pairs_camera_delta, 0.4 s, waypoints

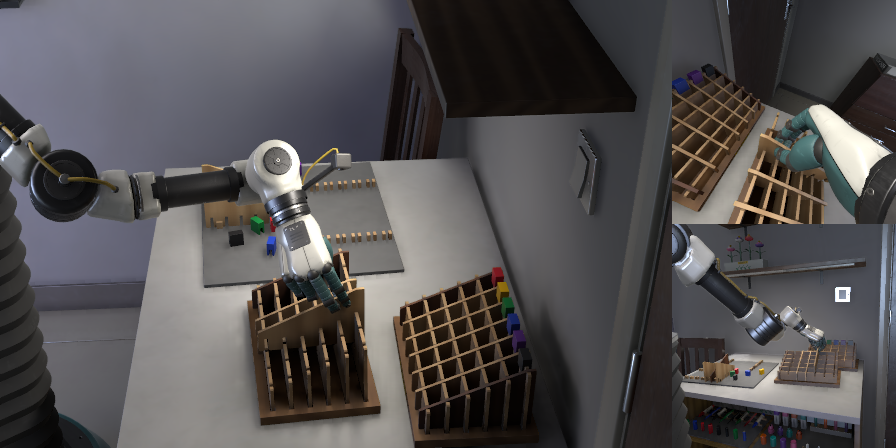R 4 113 1570, 40 79 47, 7 49 -87, 0, tips 15 39 124, 24 53 126, 6 54 125, -10 43 56, -22 41 51. Base. Camera 1067, -1 -85 -53

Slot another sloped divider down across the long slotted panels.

position x=-1 y=+2 z=+2 rotation rx=+0.2 ry=+0.0 rz=-1.3 thumb thumb_x=+2 thumb_y=+16 thumb_z=-6 index index_x=-2 index_y=-9 index_z=-3 middle middle_x=-1 middle_y=-7 middle_z=-4 ring ring_x=+0 ring_y=+0 ring_z=+0 little little_x=+0 little_y=+0 little_z=+0 | base forward=+0 left=+0 turn_left=+0.0
